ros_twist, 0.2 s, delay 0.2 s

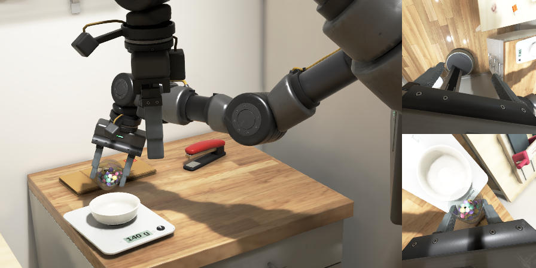R 724 -372 960, 30 14 -94, 92 24 32, 56. L 448 81 1251, 0 0 -100, 34 -94 0, 110. Camera 158 893 1573, 25 -90 -35, -97 -26 -3

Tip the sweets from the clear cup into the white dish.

right_twist: {linear: {x: 0.045, y: 0.081, z: 0.004}, angular: {x: -0.33, y: -0.47, z: 1.28}}
right_gripper: {position: 0.053}
left_twist: {linear: {x: 0.000, y: 0.000, z: 0.000}, angular: {x: 0.00, y: 0.00, z: 0.00}}
left_gripper: {position: 0.110}
